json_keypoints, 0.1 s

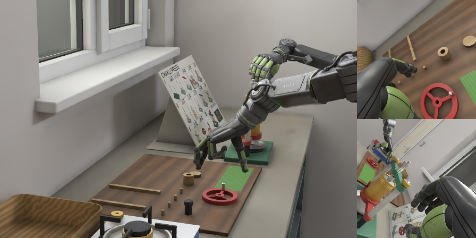R 553 -132 207, 11 59 -80, -15 80 58, 30, tips 15 25 124, 21 69 125, 4 70 125, -12 70 122, -28 72 109. L 340 463 102, 1 0 -100, -91 -41 -1, 96, tips 15 12 123, 24 -106 124, 7 -106 125, -10 -40 66, -22 -39 59. Base. Camera -394 1657 588, 57 -78 -25, -80 -60 2
{"right": {"points": [539.6, -202.7, 303.3, 556.9, -151.8, 193.1, 549.5, -111.6, 221.8], "thumb": [15.1, 24.5, 124.3], "index": [21.1, 69.3, 125.2], "middle": [4.1, 69.7, 125.2], "ring": [-12.4, 70.1, 121.8], "little": [-27.7, 72.0, 109.2]}, "left": {"points": [338.9, 462.7, 222.0, 286.6, 438.9, 101.7, 392.4, 486.4, 102.3], "thumb": [15.4, 12.1, 123.0], "index": [24.1, -106.2, 124.1], "middle": [6.5, -105.9, 124.9], "ring": [-10.1, -40.3, 66.0], "little": [-21.6, -38.7, 59.0]}, "base": [0.0, 0.0, 0.000]}

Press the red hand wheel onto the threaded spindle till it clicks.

{"right": {"points": [539.8, -202.9, 303.3, 557.1, -152.2, 193.0, 549.7, -111.7, 221.9], "thumb": [15.1, 24.7, 124.3], "index": [21.2, 70.0, 125.0], "middle": [4.4, 69.9, 125.0], "little": [-27.7, 71.9, 109.2]}, "left": {"points": [339.2, 470.6, 195.4, 287.9, 444.9, 75.1, 391.1, 497.8, 75.7], "thumb": [15.6, 12.1, 123.4], "index": [24.1, -106.2, 124.3], "ring": [-10.2, -40.1, 65.3], "little": [-21.4, -38.6, 59.0]}, "base": [-0.1, 0.0, 0.000]}
